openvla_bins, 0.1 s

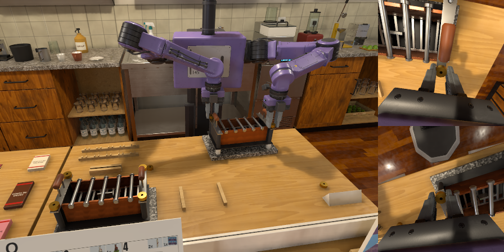R 102 -50 1092, 0 87 49, 100 -2 2, 25. L 350 -9 1021, 0 87 49, 99 -6 10, 25. Base. Camera 636, 0 -87 -49

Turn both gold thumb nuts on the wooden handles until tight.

128 128 128 128 167 150 54 128 128 128 128 169 151 56 128 128 128
